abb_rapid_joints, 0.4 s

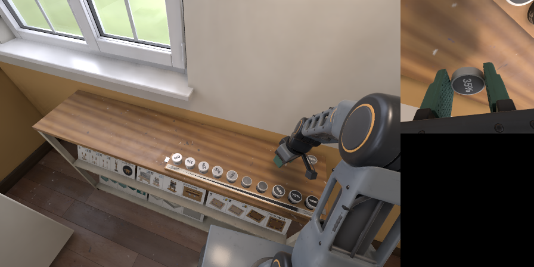R joints 5 24 119 9 32 -53, 469 -20 96, 9 8 -99, -65 76 0, 41. Torso joints 455. Base. Camera 14 186 718, 62 16 -77, 25 -97 0
MoveAbsJ [5.1,24.3,118.7,9.3,32.4,-53.1], vmax, fine, tool0;
g_MoveTo 41.3;
Set_torso [455.0];
Set_base [0.0,0.0,0.0];

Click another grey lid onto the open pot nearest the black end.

MoveAbsJ [2.3,17.9,129.1,12.6,30.1,-70.8], vmax, fine, tool0;
g_MoveTo 29.7;
